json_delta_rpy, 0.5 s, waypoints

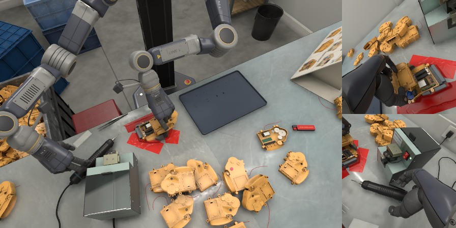R 562 -435 82, -23 20 -95, 85 51 -10, 60, tips 15 10 124, 23 84 125, 6 85 125, -10 40 66, -21 39 60. L 505 -138 55, 1 1 -100, -97 -23 -1, 25, tips 17 -19 107, 16 -74 108, 6 -45 63, -10 -43 56, -22 -41 51. Base. Camera 883 -178 738, -50 11 -86, 28 96 -4

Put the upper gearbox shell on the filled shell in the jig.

{"right": {"position": {"x": 0.0, "y": 0.1, "z": 0.3}, "thumb": {"thumb_x": 0.2, "thumb_y": 0.2, "thumb_z": 0.0}, "index": {"index_x": 0.5, "index_y": 0.8, "index_z": -0.3}, "middle": {"middle_x": 0.0, "middle_y": 0.2, "middle_z": 0.0}, "ring": {"ring_x": 0.0, "ring_y": 0.0, "ring_z": 0.1}, "little": {"little_x": 0.5, "little_y": 0.3, "little_z": -0.2}}, "left": {"position": {"x": -2.4, "y": -44.6, "z": -10.9}, "rotation": {"roll": -0.2, "pitch": -0.3, "yaw": 0.4}, "grip": 0.10, "thumb": {"thumb_x": 0.4, "thumb_y": -6.9, "thumb_z": -1.9}, "index": {"index_x": 0.9, "index_y": 6.3, "index_z": -2.0}, "middle": {"middle_x": 0.0, "middle_y": 0.4, "middle_z": 0.2}, "ring": {"ring_x": 0.2, "ring_y": 0.5, "ring_z": 0.0}, "little": {"little_x": 0.4, "little_y": 0.0, "little_z": 0.0}}, "base": {"forward": -0.1, "left": 0.0, "turn_left": 0.0}}
